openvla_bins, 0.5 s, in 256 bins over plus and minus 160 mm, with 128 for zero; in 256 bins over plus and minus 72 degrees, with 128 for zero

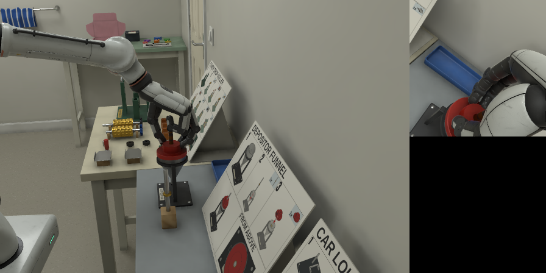R -94 14 1227, -1 92 39, 98 -7 17, 31, tips 42 42 174, 33 93 176, 9 96 176, -14 58 86, -31 57 78. Base. Camera 675, -2 -92 -40

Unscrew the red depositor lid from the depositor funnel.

127 127 129 129 86 109 27 129 137 126 127 121 127 128 121 127 129 129 126 128 129 126 128 128 128
